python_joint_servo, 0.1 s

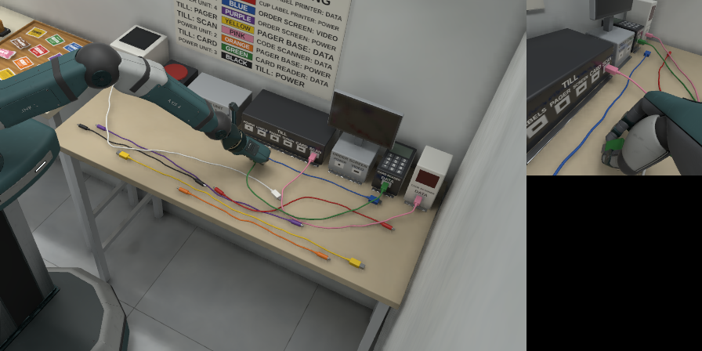R joints -48 64 75 5 52, 514 557 880, -23 45 -86, 97 14 -19, 3, tips 9 35 124, 16 60 126, 7 45 63. Torso joints 711. Base. Camera 1001 -458 2039, -28 61 -74, 88 47 6
arm.servo_j([-0.837, 1.109, 1.302, 0.090, 0.909])
arm.gripper.move(0.003)
arm.move_thumb(0.009, 0.035, 0.124)
arm.move_index(0.016, 0.060, 0.126)
arm.move_middle(0.007, 0.045, 0.063)
torso.move(0.711)
base.move(0.000, 0.000, 0.000)

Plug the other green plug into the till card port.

arm.servo_j([-0.839, 1.135, 1.264, 0.132, 0.890])
arm.gripper.move(0.000)
arm.move_thumb(0.013, 0.044, 0.122)
arm.move_index(0.017, 0.049, 0.123)
